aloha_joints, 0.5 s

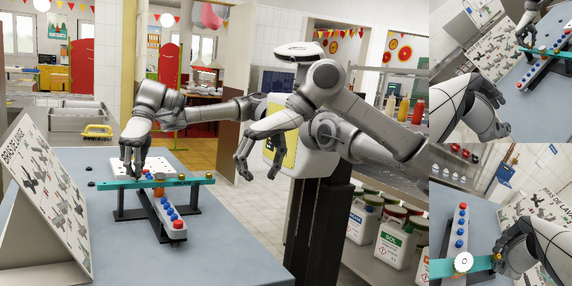R joints 80 18 -52 87 64 -75 23, 675 155 134, 0 0 -100, 57 82 0, 10, tips 16 35 134, 26 61 136, 6 61 135, -11 47 60. L joints 2 86 32 131 92 -85 26, 468 450 220, 0 0 -100, -97 26 0, 36, tips 14 -24 134, 25 -77 135, 7 -77 135, -11 -77 131. Torso joints 649. Base. Camera 841 1064 440, -38 -90 -23, -92 37 9
[0.030, 1.495, 0.555, 2.279, 1.609, -1.483, 0.458, 0.35, 0.014, -0.024, 0.134, 0.025, -0.077, 0.135, 0.007, -0.077, 0.135, -0.011, -0.077, 0.131, 1.389, 0.312, -0.907, 1.512, 1.112, -1.316, 0.401, 0.10, 0.016, 0.035, 0.134, 0.026, 0.061, 0.136, 0.006, 0.061, 0.135, -0.011, 0.047, 0.060, 0.649, 0.000, 0.000, 0.000]

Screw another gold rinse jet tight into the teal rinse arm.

[0.029, 1.494, 0.556, 2.279, 1.609, -1.484, 0.457, 0.35, 0.014, -0.024, 0.133, 0.025, -0.077, 0.135, 0.007, -0.076, 0.135, -0.011, -0.077, 0.132, 1.384, 0.312, -0.908, 1.518, 1.105, -1.313, 0.404, 0.00, 0.016, 0.046, 0.131, 0.024, 0.051, 0.133, 0.006, 0.057, 0.134, -0.011, 0.046, 0.061, 0.650, 0.000, 0.000, 0.000]
